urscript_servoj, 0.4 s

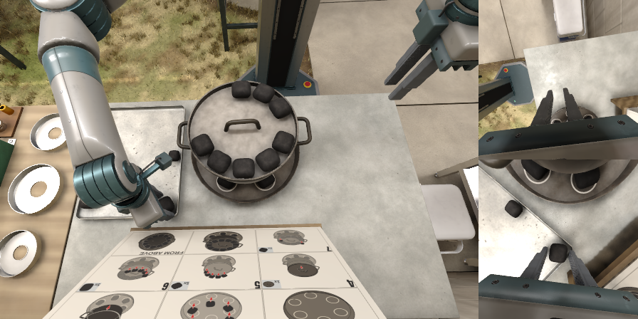R joints 86 44 -96 65 90 -81 -101, 728 -424 828, 0 -1 -100, 85 53 0, 55. L joints 97 32 -80 113 -79 100 -8, 527 115 1026, 0 0 -100, 100 -1 0, 27. Torso joints 654. Camera 824 -205 1426, -34 -2 -94, 2 100 -3
servoj([1.4993, 0.7640, -1.6697, 1.1334, 1.5788, -1.4107, -1.7618]) # right
rq_move(145) # right
servoj([1.6983, 0.5603, -1.4029, 1.9756, -1.3834, 1.7410, -0.1382]) # left
rq_move(202) # left
set_torso([0.654])

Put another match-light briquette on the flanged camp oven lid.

servoj([1.4965, 0.7651, -1.6688, 1.1329, 1.5796, -1.4076, -1.7636]) # right
rq_move(175) # right
servoj([1.6981, 0.5599, -1.4029, 1.9744, -1.3834, 1.7411, -0.1390]) # left
